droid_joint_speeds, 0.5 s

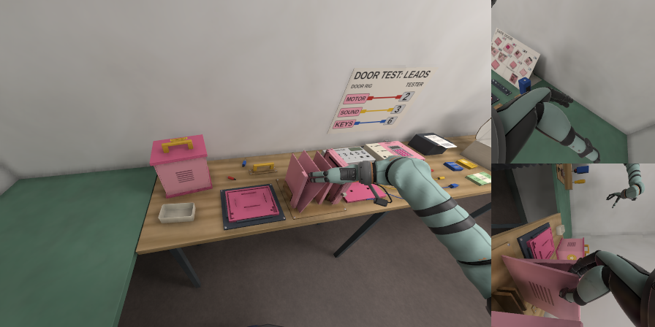R joints 12 61 11 112 124 -69 -68, 488 -316 150, 67 19 -72, -1 97 24, 19, tips 13 23 105, 20 54 105, 5 55 105. L joints 29 132 10 128 -144 142 -37, 363 440 411, 73 47 -50, 66 -67 33, 81, tips 13 10 103, 18 -89 104, 3 -89 105. Torso joints 206. Base. Head -10 32. Camera 170 -16 529, 73 -15 -66, -17 -98 3

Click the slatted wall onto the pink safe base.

[0.25, -0.01, -0.18, -0.19, -0.03, -0.03, 0.00, 0.78, 0.000, 0.000, 0.000, 0.000, 0.000, 0.000, 0.000, 0.000, 0.000, 0.00, 0.00, 0.00, 0.00, 0.00, 0.00, 0.00, 0.00, 0.000, 0.000, 0.000, 0.000, 0.000, 0.000, 0.000, 0.000, 0.000, 0.000, 0.000, 0.000, 0.000, 0.00, 0.00]
